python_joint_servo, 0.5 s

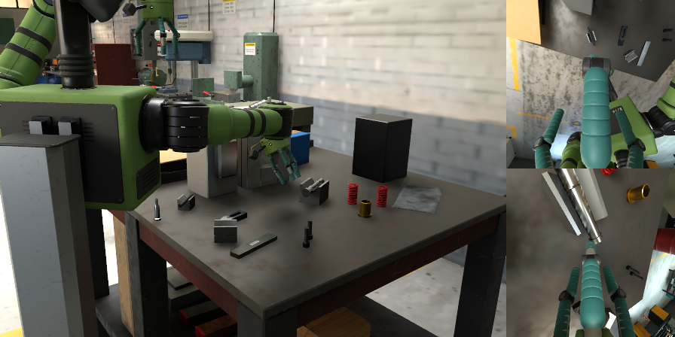R joints 83 36 -86 57 -117 108 -149, 549 -402 1105, -21 -46 -86, -18 -85 50, 48. L joints 148 -8 -118 46 154 -109 50, 411 -41 1480, 0 0 -100, 0 -100 0, 102. Torso joints 894. Camera -786 -473 1515, 95 14 -28, 14 -99 1
right.servo_j([1.446, 0.636, -1.502, 1.002, -2.036, 1.886, -2.593])
right.gripper.move(0.048)
left.servo_j([2.582, -0.140, -2.066, 0.808, 2.694, -1.900, 0.875])
left.gripper.move(0.102)
torso.move(0.894)

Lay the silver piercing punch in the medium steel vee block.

right.servo_j([1.528, 0.786, -1.536, 1.425, -1.546, 1.804, -2.420])
left.servo_j([2.582, -0.140, -2.066, 0.809, 2.693, -1.898, 0.876])
